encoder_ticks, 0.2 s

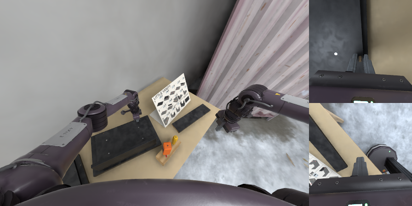R joints 107 74 -125 109 -71 -2 23, 406 -379 1002, 0 0 -100, -98 -17 0, 0. L joints 64 5 -96 26 -63 -4 37, 584 143 817, 0 0 -100, 96 26 0, 17. Torso joints 865. Base. Head 0 50. Camera 134 -2 1571, 64 0 -77, 0 -100 0
3263,2892,627,3283,1240,2027,2307,0,2780,2109,952,2349,1333,2005,2468,17,865,0,0,2048,2047,2616

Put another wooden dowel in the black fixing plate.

3265,2898,627,3288,1239,2024,2307,0,2782,2122,957,2376,1332,1994,2478,17,865,0,0,2048,2047,2616
